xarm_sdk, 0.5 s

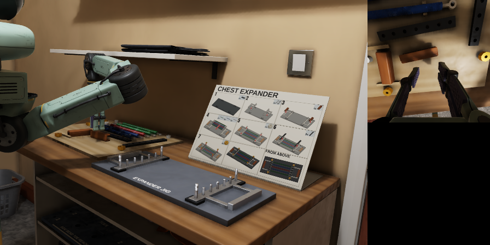R 584 112 81, 0 -1 -100, -16 -99 1, 44. Base. Camera -177 -998 354, 75 64 -19, 66 -75 5
arm.set_servo_cartesian([584.2, 112.5, 81.0, 179.6, 0.0, -9.2])
arm.set_gripper_position(310)
base.move(0.0, 0.0, 0.0)

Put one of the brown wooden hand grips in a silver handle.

arm.set_servo_cartesian([595.3, 226.1, 72.0, 180.0, -0.3, -10.7])
